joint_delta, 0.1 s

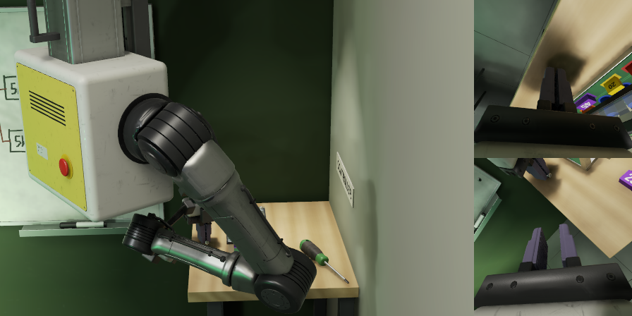R joints 33 15 -112 129 -29 -92 -78, 207 67 85, 68 46 -57, 32 -89 -33, 21. L joints 26 39 -58 116 43 -95 -46, 365 170 26, 0 -1 -100, 95 -30 0, 2. Torso joints 456. Base. Camera -624 -1296 884, 56 75 -34, 80 -61 -2

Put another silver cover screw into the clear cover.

R532514604520661569534502 L483529533550536542494498 B500500500
